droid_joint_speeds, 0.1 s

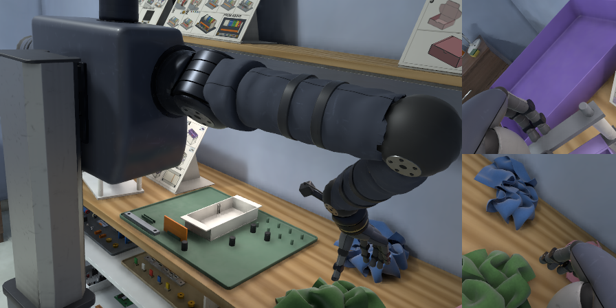R joints 51 95 -96 129 13 -42 88, 359 -403 152, 0 0 -100, 98 -19 0, 96, tips 15 -12 123, 21 106 124, 4 106 125, -13 107 122, -28 104 102. L joints 68 78 -86 66 55 -58 74, 482 727 216, -1 1 -100, -32 -95 -1, 16, tips 15 -31 124, 24 -61 124, 6 -61 125, -10 -43 56, -22 -42 51. Torso joints 830. Base. Camera -450 -694 653, 74 60 -31, 65 -76 8

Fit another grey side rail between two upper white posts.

[0.00, 0.00, 0.00, 0.00, 0.00, 0.00, 0.00, 0.00, 0.000, 0.000, 0.000, 0.000, 0.000, 0.000, 0.000, 0.000, 0.000, 0.000, 0.000, 0.000, 0.000, 0.000, 0.000, 0.00, 0.00, 0.00, 0.00, 0.00, 0.00, 0.00, 0.81, -0.002, 0.014, 0.001, 0.001, -0.011, -0.001, -0.002, -0.010, 0.000, 0.000, 0.000, 0.000, 0.000, 0.000, 0.000, 0.000, 0.000, 0.000, 0.00]
